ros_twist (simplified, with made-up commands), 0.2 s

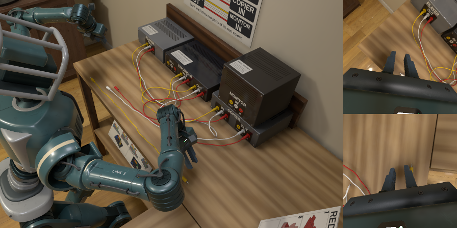R 415 -337 84, 17 -46 -87, -94 -34 -1, 22. L 415 355 204, 42 28 -86, 57 -82 0, 23. Base. Camera 1 -793 993, 39 55 -73, 83 -56 2

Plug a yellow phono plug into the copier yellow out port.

right_twist: {linear: {x: -0.111, y: -0.014, z: -0.068}, angular: {x: 0.02, y: -0.02, z: -0.68}}
right_gripper: {position: 0.022}
left_twist: {linear: {x: 0.000, y: 0.000, z: 0.000}, angular: {x: 0.00, y: 0.00, z: 0.00}}
left_gripper: {position: 0.023}
cmd_vel: {linear: {x: 0.000, y: 0.000}, angular: {z: 0.00}}
